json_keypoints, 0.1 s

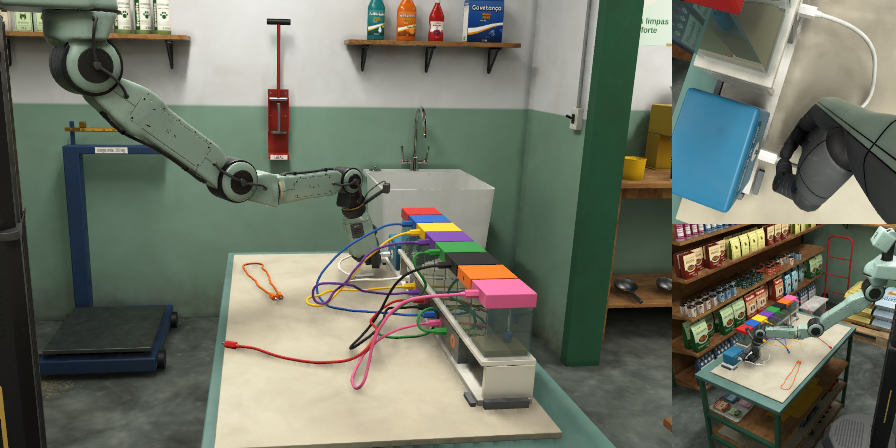R 831 204 51, 56 53 -63, -23 -64 -74, 0, tips 22 47 131, 25 64 131, 8 55 76, -14 51 67. Base. Camera 30 -1440 595, 37 90 -24, 93 -37 2
{"arm": {"points": [764.1, 140.0, 126.7, 833.5, 210.6, 58.1, 829.0, 197.9, 43.3], "thumb": [21.7, 46.6, 131.0], "index": [24.8, 64.2, 131.3], "middle": [8.2, 54.6, 75.6], "ring": [-14.2, 51.5, 67.4]}, "base": [0.0, 0.0, 0.000]}

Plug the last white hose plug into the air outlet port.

{"arm": {"points": [783.1, 131.1, 137.0, 853.2, 201.8, 69.2, 848.8, 189.1, 54.4], "thumb": [27.8, 77.5, 107.0], "index": [32.0, 37.2, 109.4], "middle": [8.3, 54.6, 74.9], "ring": [-14.2, 51.4, 67.5]}, "base": [-0.1, 0.0, 0.001]}
